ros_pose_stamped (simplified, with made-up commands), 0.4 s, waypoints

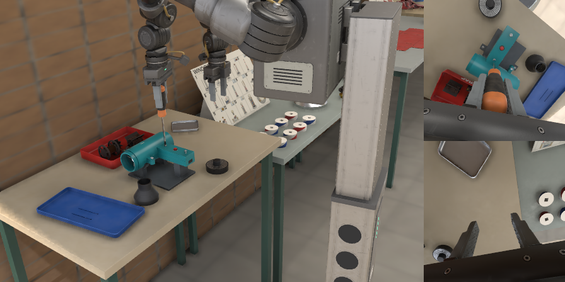R 469 -321 151, 0 1 -100, -19 -98 0, 56. L 499 23 249, -1 0 -100, -16 99 0, 29. Base. Camera -276 1201 791, 41 -80 -44, -90 -44 -4
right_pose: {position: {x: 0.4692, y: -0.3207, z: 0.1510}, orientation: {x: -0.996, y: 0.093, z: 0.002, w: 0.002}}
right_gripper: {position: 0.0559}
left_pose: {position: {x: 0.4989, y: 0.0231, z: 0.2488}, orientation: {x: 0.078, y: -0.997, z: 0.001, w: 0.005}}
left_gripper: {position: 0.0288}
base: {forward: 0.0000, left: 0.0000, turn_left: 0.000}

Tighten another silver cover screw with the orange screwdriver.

right_pose: {position: {x: 0.4696, y: -0.3206, z: 0.1513}, orientation: {x: -0.996, y: 0.093, z: 0.002, w: 0.002}}
left_pose: {position: {x: 0.4993, y: 0.0224, z: 0.2533}, orientation: {x: 0.441, y: -0.898, z: 0.000, w: 0.002}}
left_gripper: {position: 0.0002}
